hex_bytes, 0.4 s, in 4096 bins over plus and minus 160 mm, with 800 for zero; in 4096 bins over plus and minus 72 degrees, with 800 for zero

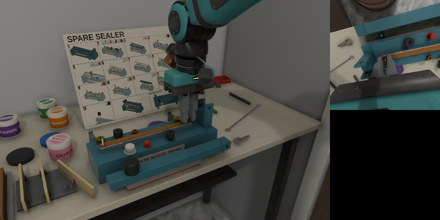R 58 300 565, 0 100 0, -87 0 -48, 13. Camera 379, 0 45 89, 100 0 0

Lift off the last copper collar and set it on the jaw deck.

804800790800800800FFF
